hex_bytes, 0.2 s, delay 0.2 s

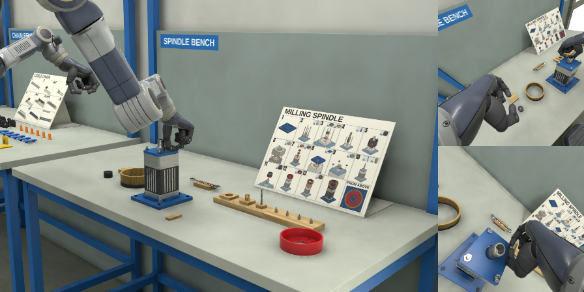R -129 374 1562, 0 100 0, 63 0 78, 0, tips 16 36 106, 19 56 108, 7 45 64, -11 43 56, -22 42 51. L -459 230 1775, 18 94 -29, -86 1 -51, 8, tips 18 -30 106, 18 -64 108, 6 -44 74, -10 -40 66, -21 -39 59. Base. Camera 1382, 0 22 98, 100 -1 0

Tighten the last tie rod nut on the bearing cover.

8008008007FA803836FFF800800800800800800800800800800800800800800800800800800800800800E90800800800800800800800800800800800800800800800800800800
